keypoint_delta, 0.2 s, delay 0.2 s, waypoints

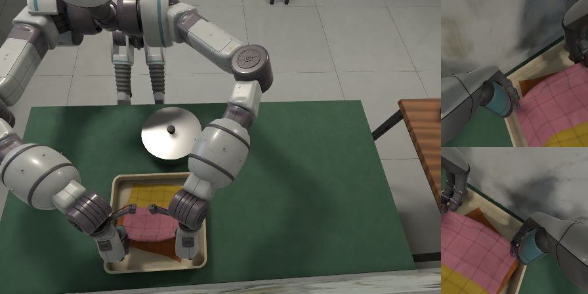R -267 960 114, -1 94 35, 6 35 -94, 0, tips 22 53 150, 29 71 154, 6 67 152. L -63 959 123, -2 94 34, -6 -34 94, 0, tips 23 -52 151, 30 -71 154, 6 -65 152. Base. Camera 1850, 5 90 42, 100 -5 0

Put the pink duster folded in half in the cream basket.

R503518475499499502499499503t503520491i500483493m500496498 L501517478501502498501501497t502478490i499517493m500504498 B500500500
